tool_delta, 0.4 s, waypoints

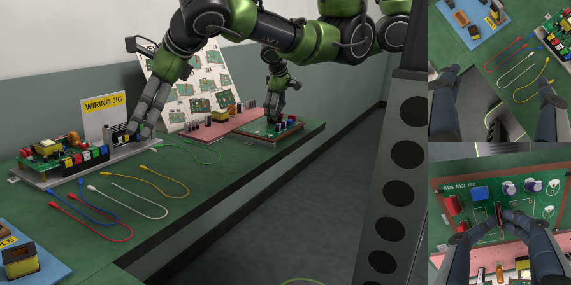R 212 361 1166, -7 99 -9, -62 -11 -78, 7, tips 0 -12 143, 12 12 146, -12 13 145. L -135 204 629, -48 87 -14, -18 6 98, 126, tips 0 75 145, 12 -74 147, -12 -74 147. Base. Camera 418, 1 37 93, 100 -1 0

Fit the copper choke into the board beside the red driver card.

R489502471495488520506t500496502i500502500m500502501 L500500500500499501500 B500500500
